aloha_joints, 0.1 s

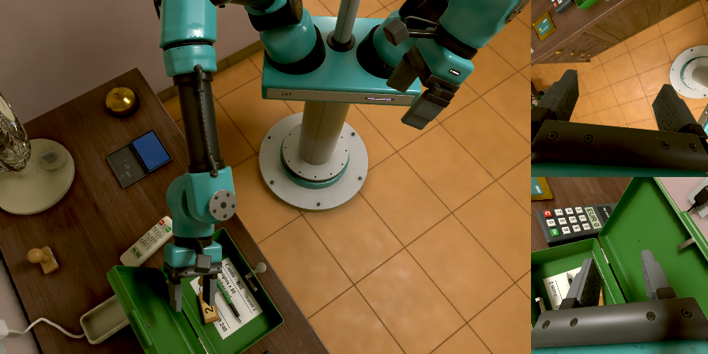R joints 1 35 89 35 -11 96, 796 -323 181, 89 3 -45, 25 -85 45, 52. L joints -40 8 110 -15 45 135, 483 27 393, 36 -38 -85, -93 -6 -37, 94. Camera 867 -181 936, -39 -3 -92, -6 100 0
[-0.700, 0.133, 1.914, -0.264, 0.784, 2.351, 1.00, 0.022, 0.616, 1.554, 0.611, -0.187, 1.667, 0.55]

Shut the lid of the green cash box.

[-0.699, 0.133, 1.914, -0.264, 0.783, 2.351, 1.00, 0.012, 0.616, 1.521, 0.783, -0.289, 1.410, 0.55]
